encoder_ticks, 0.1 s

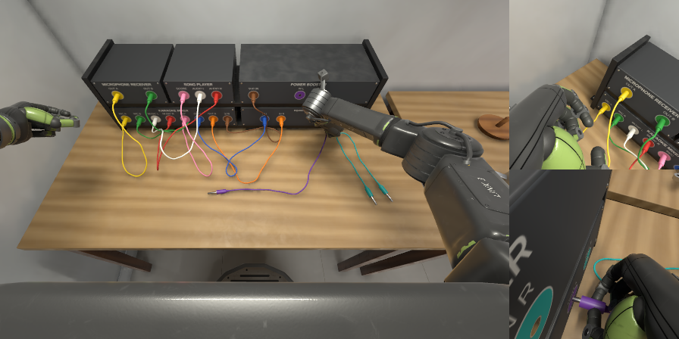R joints 66 24 -85 61 -143 81 -30, 634 -248 55, 43 12 -89, -6 -98 -16, 0, tips 16 36 105, 18 57 108, 6 45 63, -10 43 55, -22 42 50. L joints 77 99 -86 121 52 -38 117, 461 426 268, 55 -52 -65, -57 -81 17, 15, tips 17 -26 107, 17 -68 108, 6 -44 74, -10 -40 66, -21 -39 59. Torso joints 444. Base. Head 0 58. Camera 87 2 639, 53 0 -85, 0 -100 0
2796,2321,1076,2747,420,2974,1708,0,16,36,105,18,57,108,6,45,63,-10,43,55,-22,42,50,2920,3174,1066,3419,2640,1615,3380,15,17,-26,107,17,-68,108,6,-44,74,-10,-40,66,-21,-39,59,444,0,0,2048,2049,2711

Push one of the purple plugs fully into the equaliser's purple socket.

2799,2311,1077,2728,413,2962,1707,0,23,65,84,26,27,83,6,45,63,-10,43,55,-22,42,50,2920,3173,1066,3418,2640,1615,3380,15,17,-25,107,17,-68,108,6,-44,74,-10,-40,66,-21,-39,59,444,0,0,2048,2049,2711
